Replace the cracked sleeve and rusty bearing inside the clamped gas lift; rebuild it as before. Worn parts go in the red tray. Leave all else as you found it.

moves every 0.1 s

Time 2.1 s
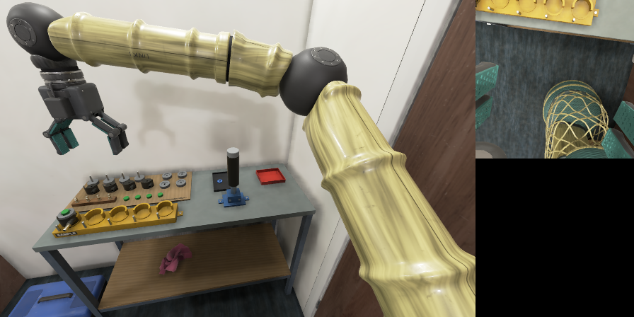C530 R413553348500600500600500498112e532514339 E500531

hold
B500500504
B500500516
B500500532
R497501499 B500500546
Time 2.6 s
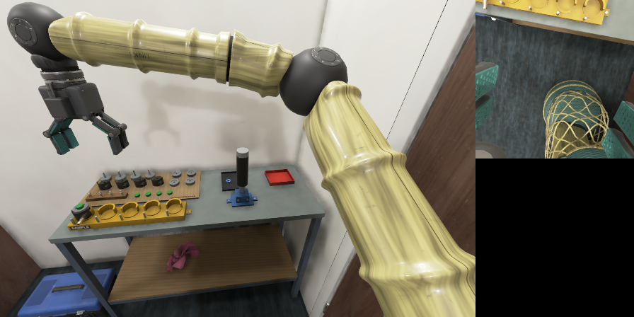C530 R413553348500600499600500498112e532514339 E500531

B500500557
R499500499 B500500565
B500500570
B500500569
B500500565
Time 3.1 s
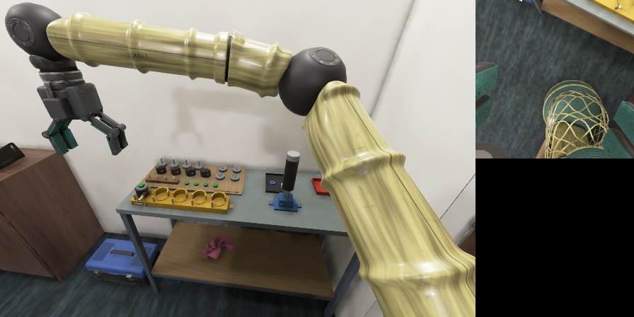C530 R413553347500600499600500498112e535514338 E500531

B500500557
B500500547
B500500533
B500500517
R503499501
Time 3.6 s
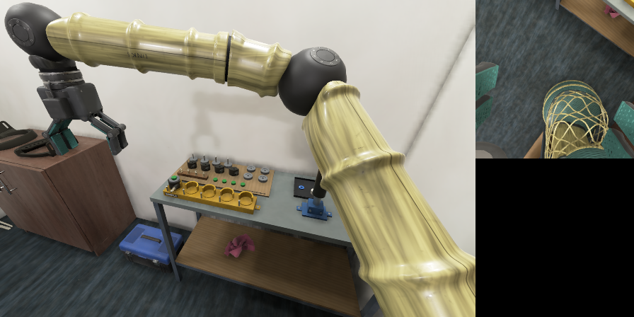C530 R413553347501600500600499498112e532514339 E500531

hold
hold
hold
R499500499
hold
hold
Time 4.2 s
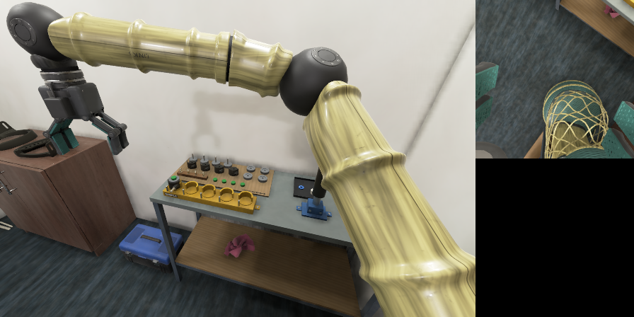C530 R413553348500600499600500498112e532514339 E500531

hold
E497500
E479500
E451500
E424500
E413500
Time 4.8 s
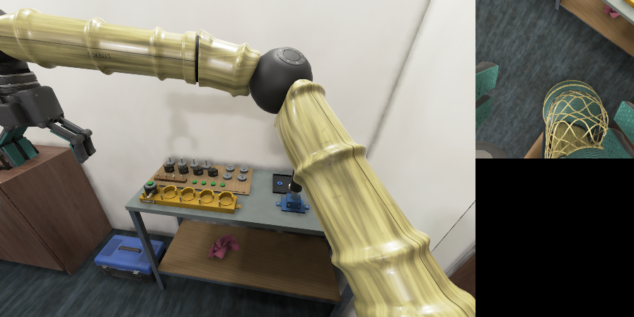C530 R394553332500600500599500515112e512514343 E490531

E425500
hold
hold
hold
hold
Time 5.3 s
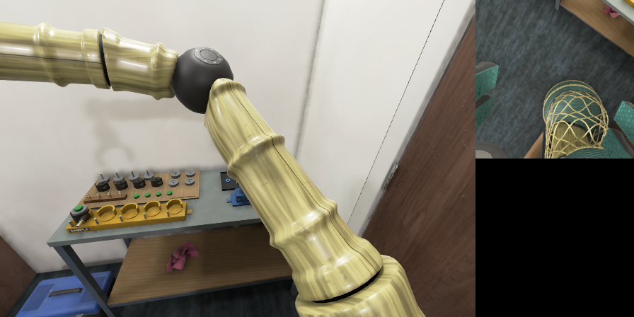C530 R370553302500600500592500540112e481514343 E476531

hold
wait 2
R500500500
R498501502501501501500
R494504506504504503500
R490507511507507505500e503491495
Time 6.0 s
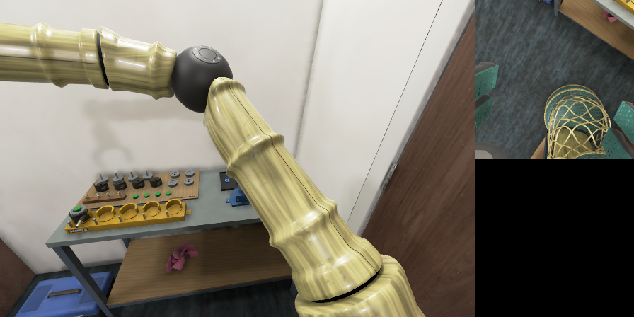C530 R369554303499600502593500537112e481513343 E475531

R486509516510509508500e506486493
R482510523513511511500e508482491
R480509531515513515500e509480490
R478507537517513517500e511477488
R478503542518511519500e513474486
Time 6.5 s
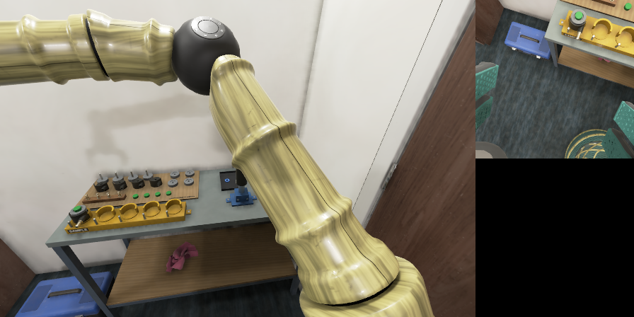C530 R359559318481594529597514519112e485504338 E475531

R479498546518509522500e515472484
R483493548518507523500e517471482
R487487548518504523500e517471480
R490483545517501521500e518471479
R494482541515498519500e518472478
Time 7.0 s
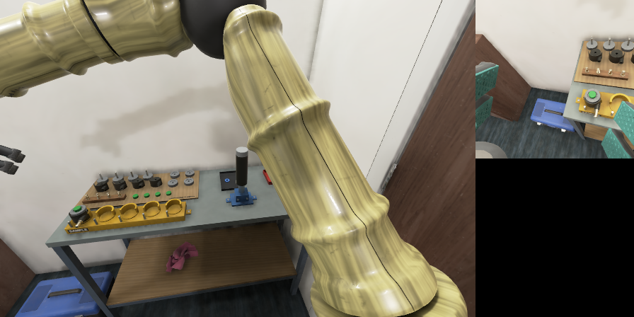C530 R350555343453566559587546518112e493489328 E475531

R499483537512495517500e518473478
R505484532510493514500e519474478
R509485527508493510500e518476478
R512488522506493507500e516480479
R514492519504493505500e515483482
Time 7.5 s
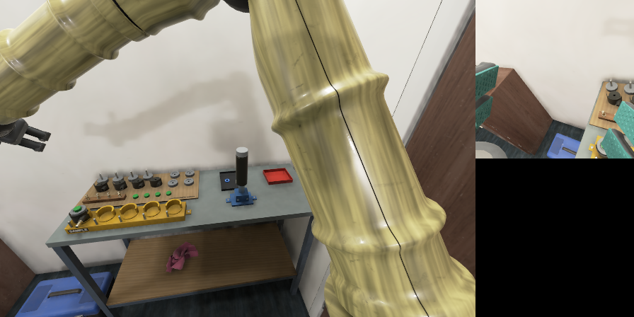C530 R354547361432541562571560538112e502476316 E475531

R515494516503493503500e513485484
R514496512502495501500e511488486
R511498508501496500500e507492489
R507500505e504494492
R504500503500499499500
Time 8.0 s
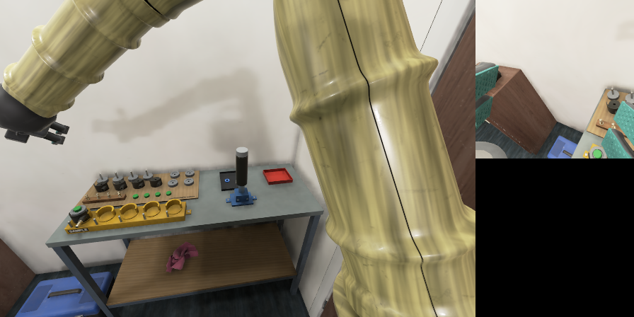C530 R360546366427538557566560545112e507471310 E475531

hold
hold
hold
hold
R500499501
R501499504500499500500e502500501
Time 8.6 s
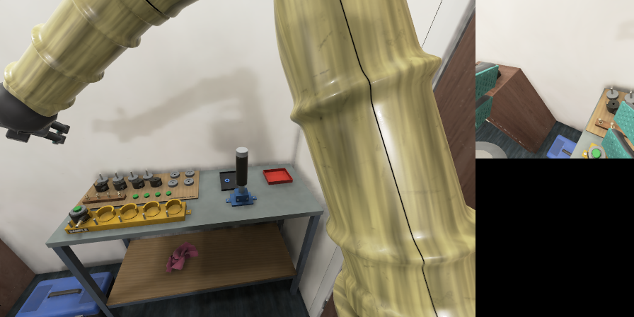C530 R360545367427538557566560545112e507470309 E475531

R503500507500498500500e504500501
R506501511500497500500e505499501
R509500515500495499500e507498501
R512501519500494497500e509497501
R517503523499494496500e510497501
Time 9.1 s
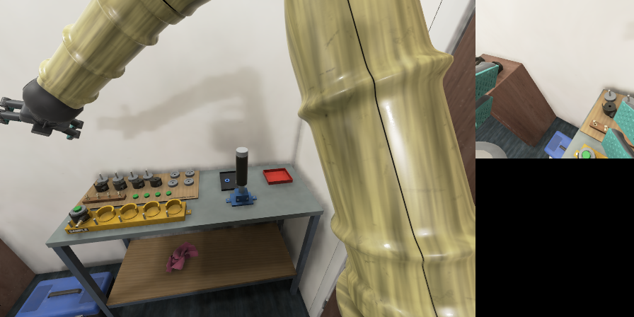C530 R365546375424541550564558550112e510469310 E475531

R522504525498494496500e512497501
R528506527498493494500e513497500
R534510529497493492500
R541512531496493490500e513496499
R549515532495494488500e514495498
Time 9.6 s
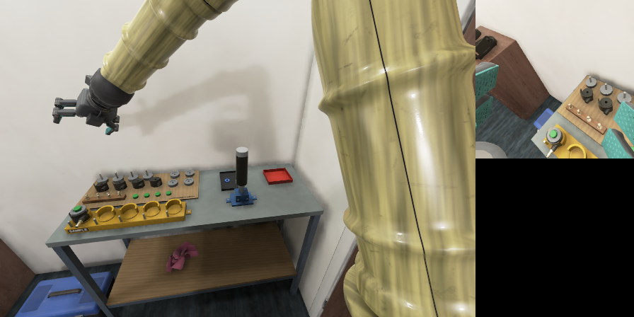C530 R384551391424554537565552556112e518468311 E475531

R558518532494495485500e514495498
R565519532493497484500e515496498
R573519531492499482500e515496497
R579519528491500481500e514496497
R585518525491502480500e514496497
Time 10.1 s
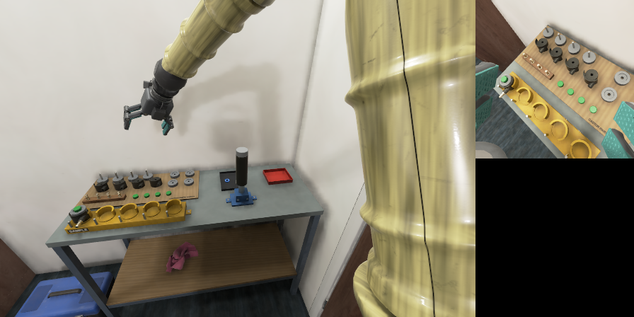C530 R423562406444579524577538551112e529466311 E475531

R588516522490503480500e513497497
R588513518490505480500e511497497
R587511514490506480500e510498498
R583508510491507480500e509498498
R577504507491507482500e508499498
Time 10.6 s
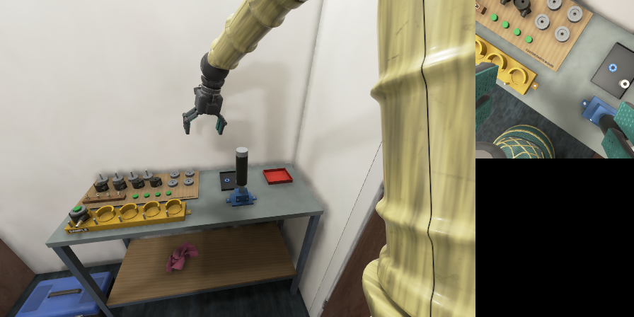C530 R471568414477597512591517538112e538465310 E475531

R570501504492507484500e507499498
R561500501493506486500e505499499
R549499499494505488500e503499499
R537499499495505491500e502500500
R525499499497504493500
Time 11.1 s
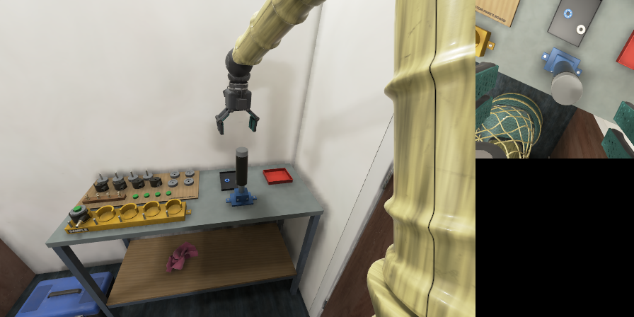C530 R500568414497600501596502526112e543464310 E475531

R512499499
hold
R499499500500500499500
hold
R499500500
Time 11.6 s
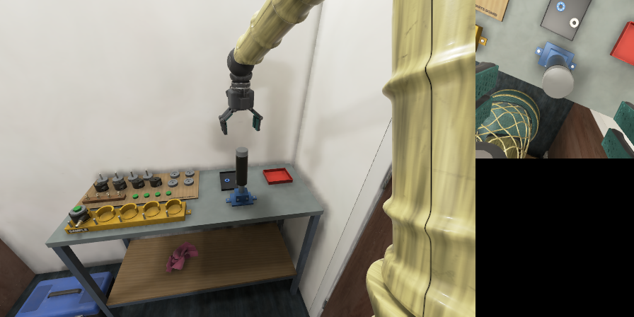C530 R502567414500600500597500526112e542464309 E475531

hold
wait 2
R498500499
hold
hold
R500499500
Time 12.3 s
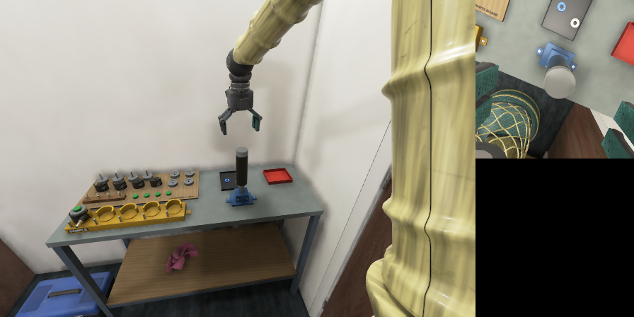C530 R501567413500600500597500526112e541464309 E475531

R500499500500500500460
R501506500500500500460
R502517500500500500460
R503526500500500500469
R504528500
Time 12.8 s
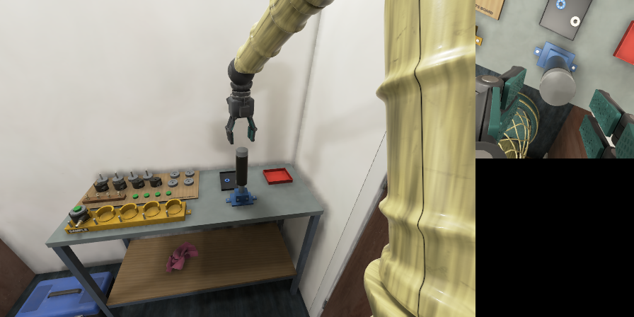C530 R502576414500600500597500526070e541465311 E475531

R503526499
R503524499
R502520500e504505510
R501516499e503504509
R500510499e500503505
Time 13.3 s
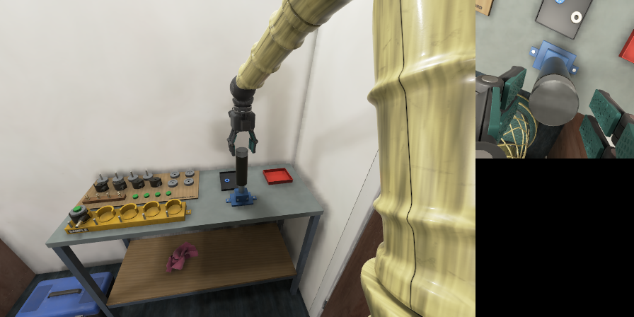C530 R504587413500600500597500526070e541468316 E475531

Re500502502
hold
hold
R500500500500500500468
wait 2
R500499500
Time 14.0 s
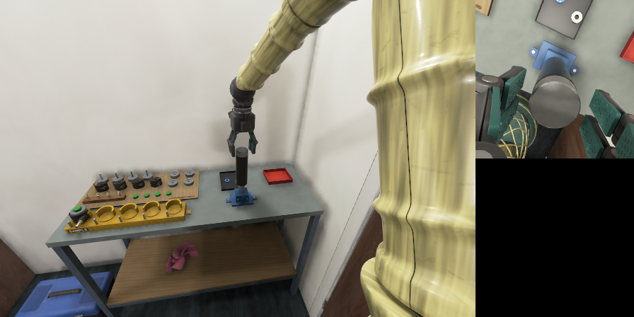C530 R504587413500600500597500526070e542468317 E475531

hold
hold
hold
hold
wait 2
R500497500
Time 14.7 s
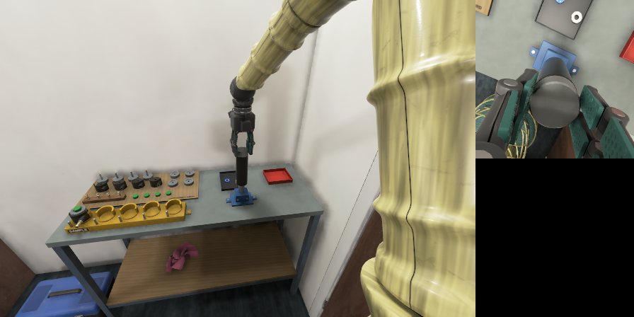C530 R504587413500600500597500526046e542468317 E475531

R500494500
R500491500
R500489499
R499491499
R499492500
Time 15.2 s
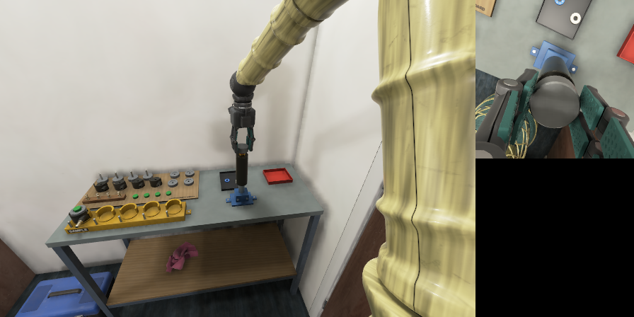C530 R504583413500600500597500526046e542467315 E475531

hold
hold
hold
hold
hold
R504491497
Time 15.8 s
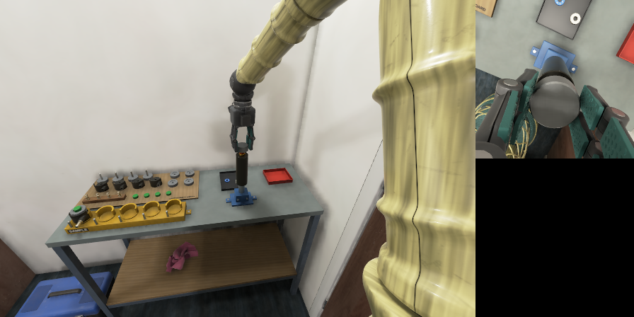C530 R504582414500600500597500526046e542467315 E475531

R509485493
R520490485
R530501478
R537511475499500500500
R538519474
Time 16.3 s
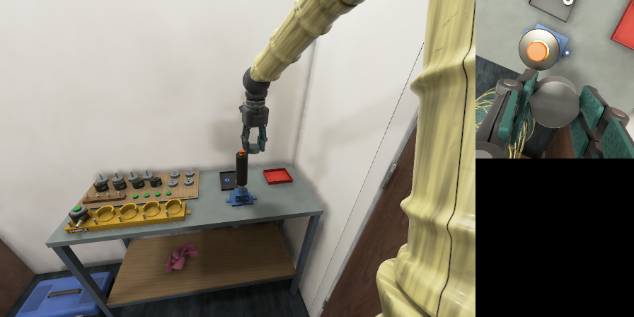C530 R516581405500600500597500526046e551463306 E475531

R535529479
R529537486
R521544495
R515549501
R511550504
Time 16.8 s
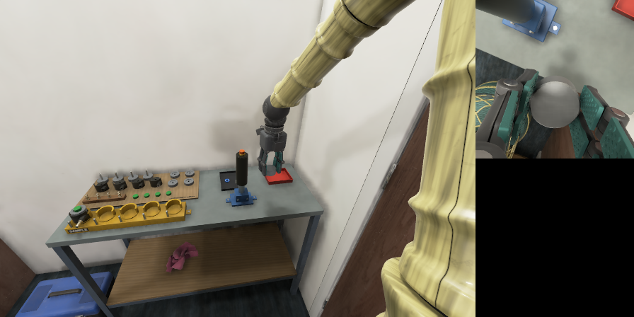C530 R531602398500600499597500526046e557466312 E475531

R509550504501500500500
R509550504
R509550504
R509550505
R509548504
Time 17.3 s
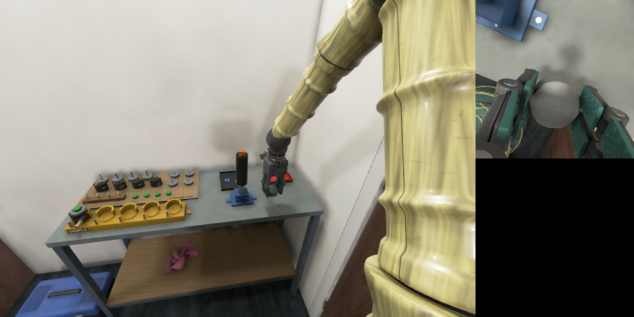C530 R536630401500600500597500526046e556477330 E475531

R507539503
R503528501
R501521500
R500517500
R500513500
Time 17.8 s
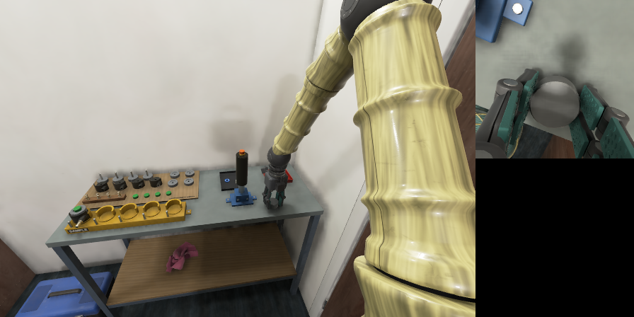C530 R538646402500600500597500526046e554486341 E475531

R500509500
hold
R500502499
hold
hold
